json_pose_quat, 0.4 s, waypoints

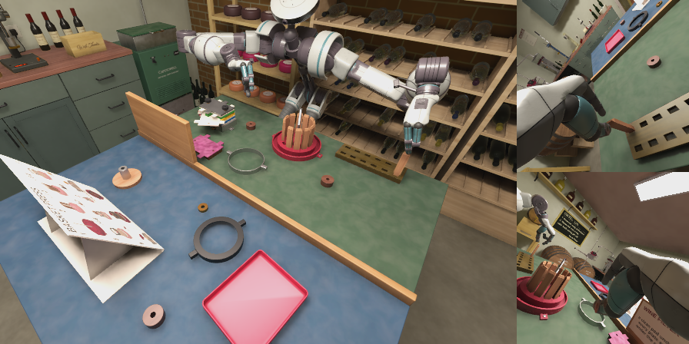R 654 108 194, 38 60 -70, 39 59 71, 24, tips 21 27 153, 22 89 154, 8 54 93. L 578 766 153, 4 27 -96, -99 -10 -7, 9, tips 21 -37 154, 23 -78 155, 8 -54 93. Base. Camera 1450 778 660, -58 -45 -67, -62 79 1
{"right": {"position": [0.654, 0.108, 0.194], "rotation": [0.107, 0.264, 0.885, 0.369], "gripper": 0.024, "thumb": [0.021, 0.027, 0.153], "index": [0.022, 0.089, 0.154], "middle": [0.008, 0.054, 0.093]}, "left": {"position": [0.578, 0.766, 0.153], "rotation": [0.115, -0.739, 0.660, 0.074], "gripper": 0.009, "thumb": [0.021, -0.037, 0.154], "index": [0.023, -0.078, 0.155], "middle": [0.008, -0.054, 0.093]}, "base": [0.000, 0.000, 0.000]}

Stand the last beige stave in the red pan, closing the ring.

{"right": {"position": [0.655, 0.108, 0.195], "gripper": 0.023, "thumb": [0.022, 0.027, 0.153], "index": [0.022, 0.089, 0.155]}, "left": {"position": [0.579, 0.768, 0.149], "rotation": [0.117, -0.740, 0.658, 0.079], "thumb": [0.022, -0.037, 0.154], "index": [0.023, -0.079, 0.155]}}
